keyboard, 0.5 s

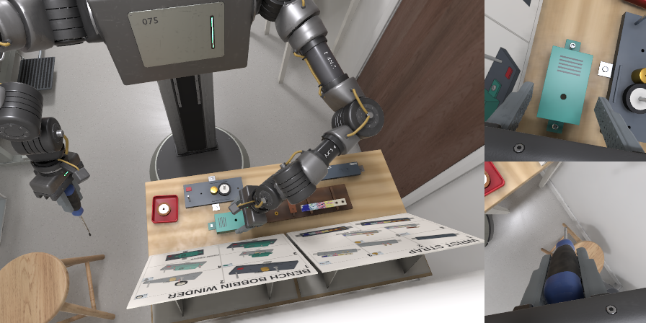R -381 760 250, 1 94 -35, -22 -34 -92, 29. L 33 942 268, -42 90 -8, -18 0 98, 76. Base. Camera 1002, 5 90 44, 100 -5 0

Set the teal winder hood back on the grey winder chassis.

R> x27 L> a13 f31 s2
